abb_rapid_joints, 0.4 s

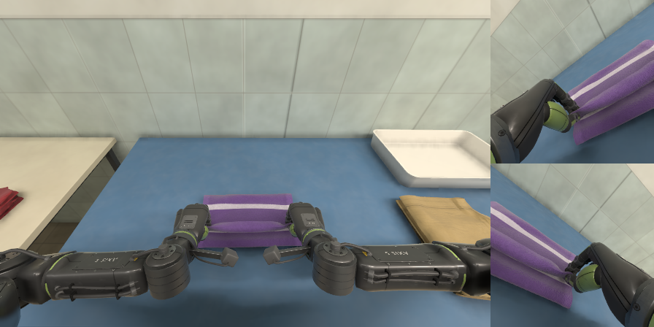R joints 55 49 -90 140 -4 -90 91, 405 -129 830, 37 4 -93, 93 0 37, 0, tips 15 38 124, 22 52 126, 6 50 126, -12 47 122, -28 48 110. L joints 46 43 -82 139 -7 -94 85, 400 108 831, 37 -4 -93, -93 -1 -37, 0, tips 15 -33 123, 21 -48 125, 5 -48 126, -13 -47 121, -28 -49 109. Torso joints 352. Base. Head 0 42. Camera 105 0 1328, 74 0 -67, 0 -100 0
T_ROB_R: MoveAbsJ [54.5,48.6,-89.8,139.7,-4.0,-89.5,91.2], vmax, fine, tool0;
T_ROB_R: g_MoveTo 0.0;
T_ROB_R: Set_thumb [15.4,38.4,123.6];
T_ROB_R: Set_index [21.9,51.9,126.1];
T_ROB_R: Set_middle [6.2,50.4,125.8];
T_ROB_R: Set_ring [-12.4,47.2,122.0];
T_ROB_R: Set_little [-27.7,48.4,109.6];
T_ROB_L: MoveAbsJ [46.2,43.1,-81.7,139.2,-6.8,-93.7,84.8], vmax, fine, tool0;
T_ROB_L: g_MoveTo 0.3;
T_ROB_L: Set_thumb [14.9,-32.7,123.5];
T_ROB_L: Set_index [20.9,-47.9,124.8];
T_ROB_L: Set_middle [5.0,-48.0,126.1];
T_ROB_L: Set_ring [-12.8,-46.8,121.1];
T_ROB_L: Set_little [-27.6,-49.0,109.3];
Set_torso [352.5];
Set_base [0.0,0.0,0.0];
Set_head [-0.1,42.0];

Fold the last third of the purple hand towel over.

T_ROB_R: MoveAbsJ [53.2,48.6,-90.5,139.3,-5.9,-89.2,91.8], vmax, fine, tool0;
T_ROB_R: Set_thumb [20.3,77.0,101.7];
T_ROB_R: Set_index [18.2,26.3,113.1];
T_ROB_R: Set_middle [5.2,37.5,118.4];
T_ROB_R: Set_ring [-12.4,46.9,121.9];
T_ROB_R: Set_little [-27.6,48.4,109.6];
T_ROB_L: MoveAbsJ [44.9,43.2,-82.5,138.7,-8.6,-93.0,85.4], vmax, fine, tool0;
T_ROB_L: g_MoveTo 0.0;
T_ROB_L: Set_thumb [20.7,-70.9,104.2];
T_ROB_L: Set_index [17.5,-24.7,112.0];
T_ROB_L: Set_middle [5.1,-35.8,118.2];
T_ROB_L: Set_ring [-12.8,-47.1,121.1];
T_ROB_L: Set_little [-27.5,-49.2,109.3];
Set_base [-0.2,0.0,0.0];
Set_head [-0.1,41.8];
